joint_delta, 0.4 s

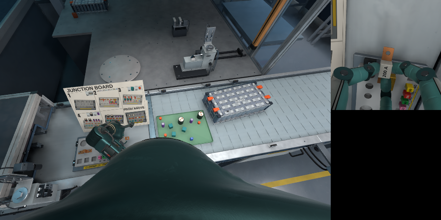R joints -49 6 105 -35 -90 -124, 361 225 90, -1 -2 -100, -97 25 0, 18, tips 0 -19 152, 16 9 152, -12 7 151. Torso joints 816. Base. Camera 96 -5 843, 50 -4 -87, -8 -100 0

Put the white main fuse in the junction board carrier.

R392565410514545495485t500507497i493493496m504496498 B500500500
